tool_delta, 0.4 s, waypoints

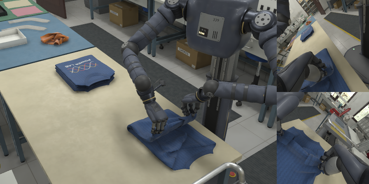R 95 868 1053, 0 100 0, 61 0 -79, 2, tips 15 34 125, 22 52 126, 2 50 127, -13 47 122, -28 49 109. L 257 867 1178, 0 100 0, 61 0 -80, 0, tips 14 -37 125, 21 -54 126, 1 -51 126, -13 -47 122, -27 -49 109. Base. Camera 1783, 0 54 84, 100 0 0

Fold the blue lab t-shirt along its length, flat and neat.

R499524506500500500498t505544477i496474487m503486492r500499500l500500500 L500524506500500500500t506458476i497525488m504512493r500501500l500500500 B500500500
